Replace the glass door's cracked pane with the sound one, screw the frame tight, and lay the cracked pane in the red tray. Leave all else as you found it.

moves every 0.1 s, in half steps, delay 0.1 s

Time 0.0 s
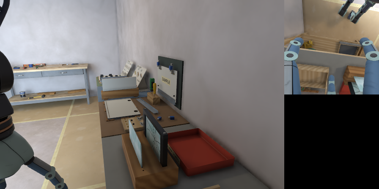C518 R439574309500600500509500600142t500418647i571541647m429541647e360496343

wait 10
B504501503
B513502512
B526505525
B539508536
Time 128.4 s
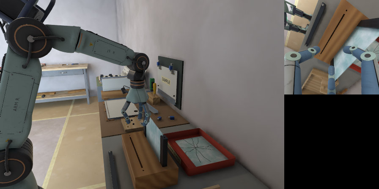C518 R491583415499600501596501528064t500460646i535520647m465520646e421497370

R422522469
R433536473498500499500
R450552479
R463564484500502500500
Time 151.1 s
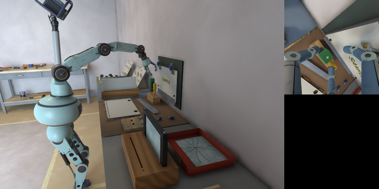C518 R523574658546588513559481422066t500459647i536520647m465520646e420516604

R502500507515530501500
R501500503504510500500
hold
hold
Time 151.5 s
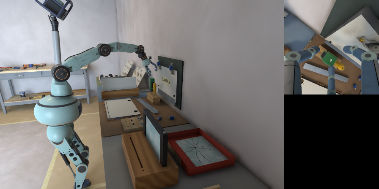C518 R523574660548587513539491409066t500459647i536520647m465520646e420517605

R500502496490476498500
R501504492478454496500
R500506487472444496500
R500508487471442498500
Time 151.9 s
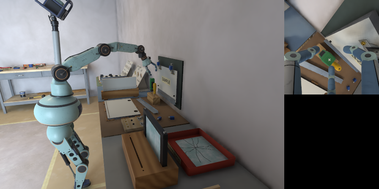C518 R523574659547587514554484418066t500459647i536520647m465520646e420516604

R502506490470440495500
R502506490470440495500
R500506489470438495500
R502506490470440495500
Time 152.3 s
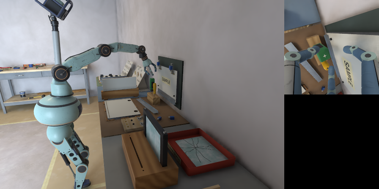C518 R523576657544589514582467454066t500459647i536520647m465520646e421518603

R502506490470440495500
R502508490471442498500
R502514490475448497500
R500524494480460497500
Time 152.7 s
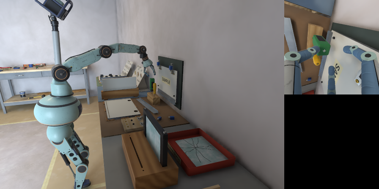C518 R523577654540591512591459503066t500459647i536520647m465520646e423521603

R500536496488478498500
R498548499
R500554500
R500552500t500505500i495498500m504498500
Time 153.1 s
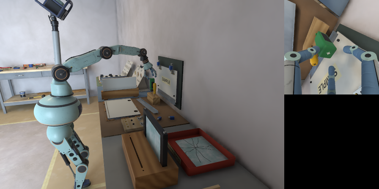C518 R523585653539591511588459524066t500459647i536520647m465520646e423522603

R500542500
R500528500t500505500m504498500
R500516500t500505500i496497500m504498500
Rt500505500i496497500m504498500
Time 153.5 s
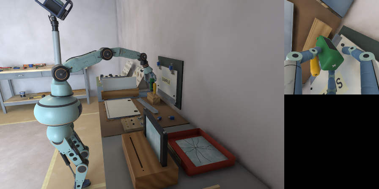C518 R523594653539591511588459524057t500463647i532518647m468518646e424524603

Rt500501500i496497500m504498500
Rt500499500i496498500m504498500
Ri496498500m500499500
Rt500502500i498500500m501499500
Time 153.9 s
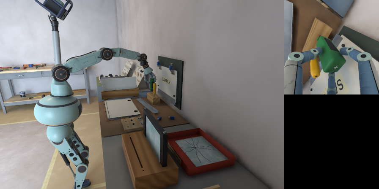C518 R523595653539591511588459524050t500465647i527515647m471516647e424525603

Rt500513496i486492494m515492494
Rt500524491i473485486m528484486
Rt500529487i465480478m536480479
hold
Ri467482479
hold
Ri466483479m534482480
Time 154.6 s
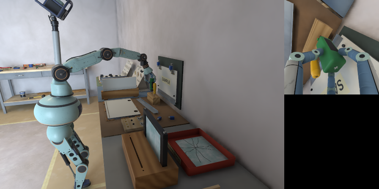C518 R523595653539591511588460524043t500470645i525513646m473514646e424525604

hold
hold
hold
R500496500
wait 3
R502486501
R502474501
R500456500
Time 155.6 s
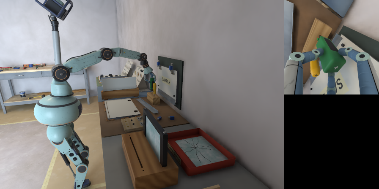C518 R524593653539591511588460524043t500470645i525513646m473514646e424525604

R500442500
R500426500
R497420497i466484479m535483480
R482420480
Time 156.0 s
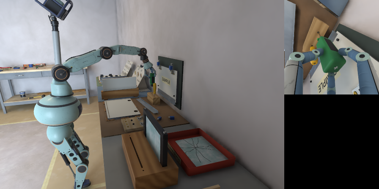C518 R523580653539591511588459524043t500470645i525513646m473514646e423523603

R463424461
R450424445
R446428439
R449436436499502502500
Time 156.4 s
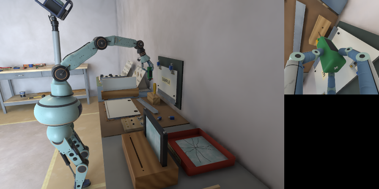C518 R516564645540591511588459524043t500470645i525513646m473515646e416503597

R453442430499504502500
R461448422499506502500
R465452415499508502500i465485478m535483479
R472462409499510502500
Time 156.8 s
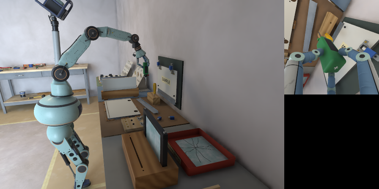C518 R506552629540591510589459521043t500470645i525513646m473515646e404485587

R476470404499510502500
R479472401499512502500
R480472399500512500500
R480472399498512499500
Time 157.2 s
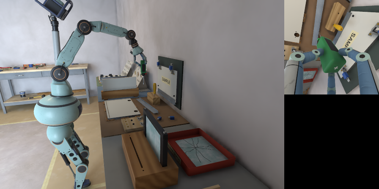C518 R501546608540591507590459514043t500470645i525514646m473515646e395476577

R479472401497512501500
R481472401499512502500
R481472401499512502500
R482472399499512502500
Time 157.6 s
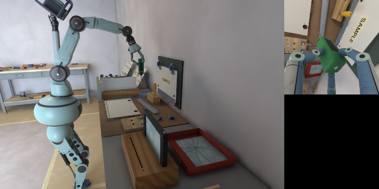C518 R497540586540591503591460506043t500470645i525514646m473515646e387470568

R479474401500512500500
R480472399498512499500
R479472401497512501500
R482476399499514502500t500525489m536484479
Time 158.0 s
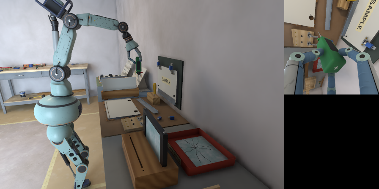C518 R492534563540592500592460498043t500470645i525514646m473515646e381467563

R481480401500514500500
R481486401498516499500
R479492401497518501500
R481498406499520502500
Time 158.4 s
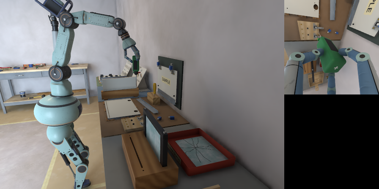C518 R488531542540592495591460488043t500470645i525514646m473515646e377465558

R485502420500518500500
R489502443498512499500
R492500465498508499500
R495500485
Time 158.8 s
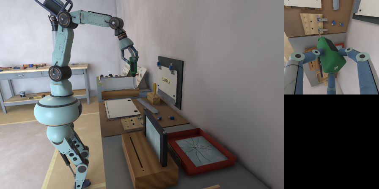C518 R485531526539592491589460478043t500470645i525514646m473515646e377465555

Ri464485478
hold
hold
B500499500
B500496500
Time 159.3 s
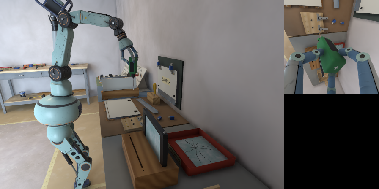C518 R485531525539592490589460477043t500470645i525514646m473515646e377465555

B500492500
B500488500
R501498496 B500484500
B499480501
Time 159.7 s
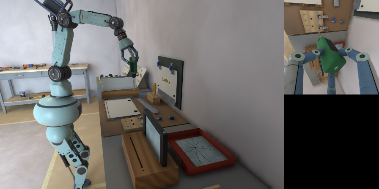C518 R486531521539592490589460477043t500470645i525514646m473515646e378465552

B499476501
B500473501
B500471500
B499468500
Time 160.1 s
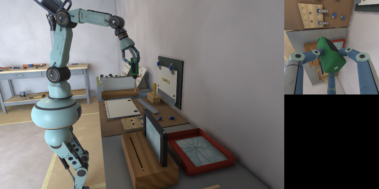C518 R488531511539592490589460478043t500470645i525514646m473515646e380465542

Rt500524489i463485477m537484478 B499465501
B500464501
B500463501
B499462501
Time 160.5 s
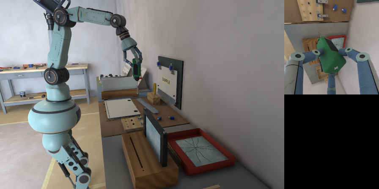C518 R492531496539592490589460478043t500470645i524514646m473515646e384465528

B499461501
B499462500
B500463500
R499498502 B500464501
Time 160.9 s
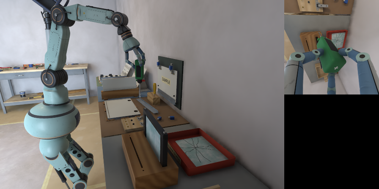C518 R496531480539592491589460478043t500470645i524514646m473515646e388465512

B499465501
Rt500523490 B499467501
B500470500
B500472500
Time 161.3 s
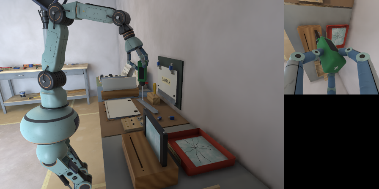C518 R500531466539592491589460478043t500470645i524514646m473515646e392465497

B500475501
B499480501
B499483500
B500486500
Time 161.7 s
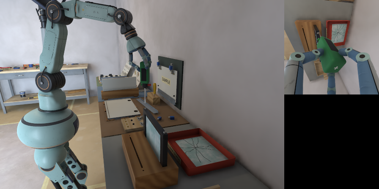C518 R503532457539592491589460478043t500470645i524514646m473515646e395465487

B500490500
hold
hold
hold
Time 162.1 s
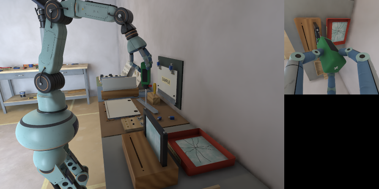C518 R504532453539592491589460478043t500470645i524514646m473515646e396465483

hold
hold
R498504499
R495506502
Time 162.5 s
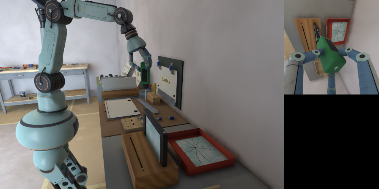C518 R504532454539592491589460478043t500470645i524514646m473515646e395465483

hold
R497500501
hold
hold
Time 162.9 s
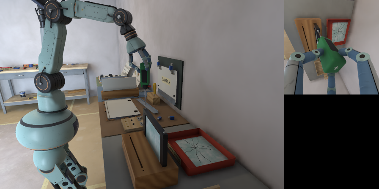C518 R503533454539592491589460478043t500470645i524514646m473515646e395465483

hold
Rt500522491i462486477m538485478
R497498501
hold
Ri463487478m537485479
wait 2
R500506500i463486477m538485478
R500512500
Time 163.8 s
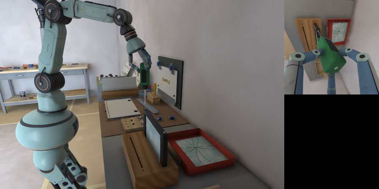C518 R503533454539592491589460478043t500470645i524514646m473515646e395465483

R500516500
R500514500500502500500
R498514499
R498510499
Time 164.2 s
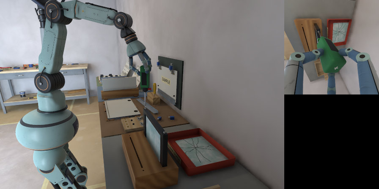C518 R503536454539592490589460477043t500470645i524514646m473515646e395465483

R500506500i463487478
R500502500
R500502500
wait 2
R500506500
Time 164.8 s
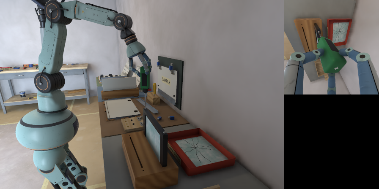C518 R503537454539592490589460477043t500471645i524515646m473516646e396465483

R500508500
R500510500
hold
R500510500t500519492m537484478
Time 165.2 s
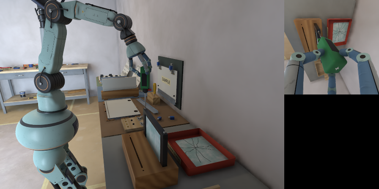C518 R503537454539591490589459478043t500472645i524516646m473517646e395465483

R500512500
hold
hold
hold
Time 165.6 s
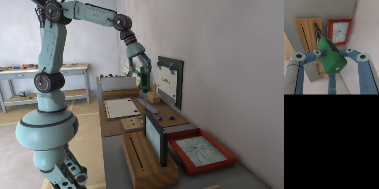C518 R503538454540591490589459478043t500473645i524517646m473518646e395465483

hold
R502512501
hold
hold
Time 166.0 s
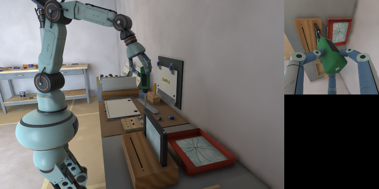C518 R503538454540591490589459478043t500473645i524517646m473518646e395465483

hold
hold
R500512500
hold
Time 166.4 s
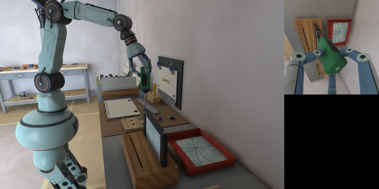C518 R503538454539591490589459478043t500473645i524517646m473518646e395465483

hold
R503512499
hold
hold
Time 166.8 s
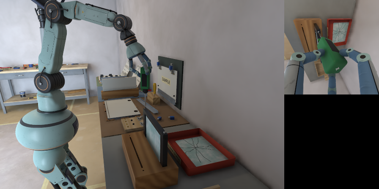C518 R503538454540591490589459478043t500473645i524517646m473518646e396465483

R500512500t500517493i463485478m538484478
hold
R500512500
hold
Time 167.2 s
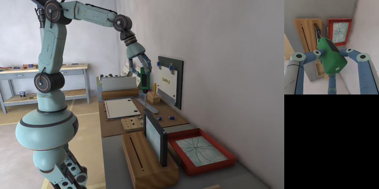C518 R503538454540591490589459478043t500473645i524517646m473518646e396465483

hold
hold
R503512499
hold
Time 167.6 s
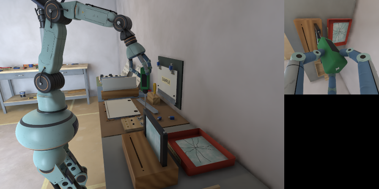C518 R503538454540591490589459478043t500473645i524517646m473518646e395465483

R500512500
hold
R500512500
Ri462486478m538482477
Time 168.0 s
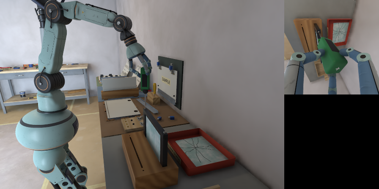C518 R503539454540591490589459478043t500473645i525516646m475520646e396465483

R502514501i461487478m538480476
hold
R500512500499502502500t501515494i459489479m536477476
hold
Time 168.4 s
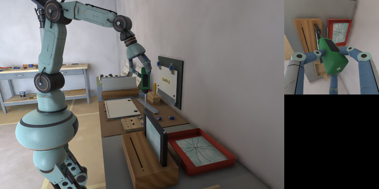C518 R503539454540591491589459479043t500474645i528514645m478523646e396465483

Rt501515494i457492478m534475476
R502512501
Rt501515494m533474476
hold
Rt501515494i456493478m533473475
R503514499
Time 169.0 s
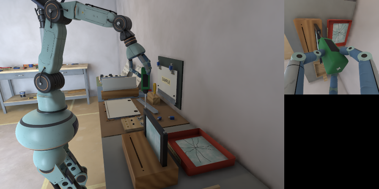C518 R503539454540591491589459480043t500474645i528515645m478522646e396465483

Rt501515494i456494478m533473475
Rt501515494m533472475
Rt501515494i456494478
Rt501515494m532472476
Rt501515494
R501512498t502516494i456495478
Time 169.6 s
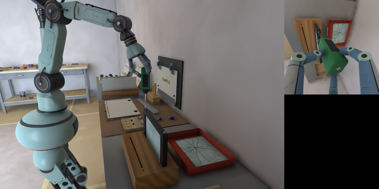C518 R503539455540591491589459480043t500474645i528515645m477522646e396465483

R501508498501500503500t502516494m532472476
R501506498501492503500t502516494
R501504496500482500500t502516493m532472476
R501504496500474500500t502517493
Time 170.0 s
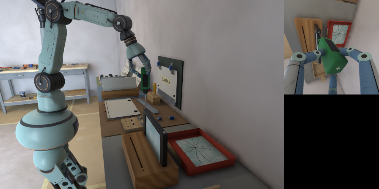C518 R503539454540592494591460486043t500473645i526516645m475519646e396466483

R501504496500472500500t502517493i458493478
R501506498502474501500t502517493i460491478m535477477
R500506500503484499500t502517493i460488476m537479477
R500504500503494499500t502516493i461485475m538481478
